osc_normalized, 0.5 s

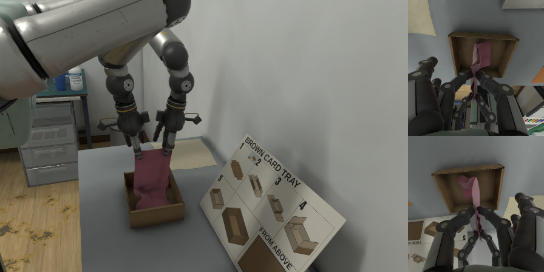R 382 50 195, 19 -2 -98, 12 99 0, 1, tips 0 -11 146, 23 78 145, 0 8 148, -23 78 145. L 471 40 197, -18 3 -98, -13 -99 0, 0, tips 0 7 146, 23 -77 145, 0 -9 149, -23 -78 145. Base. Camera 214 -741 670, 40 80 -45, 91 -41 8

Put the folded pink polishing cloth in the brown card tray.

[0.026, 0.185, -0.186, 0.000, 0.000, 0.000, 1.00, 0.000, 0.000, 0.000, 0.000, 0.000, 0.000, 0.000, 0.000, 0.000, 0.000, 0.000, 0.000, 0.025, 0.183, -0.192, 0.000, 0.000, 0.000, 1.00, 0.000, 0.000, 0.000, 0.000, 0.000, 0.000, 0.000, 0.000, 0.000, 0.000, 0.000, 0.000, 0.000, 0.000, 0.000]
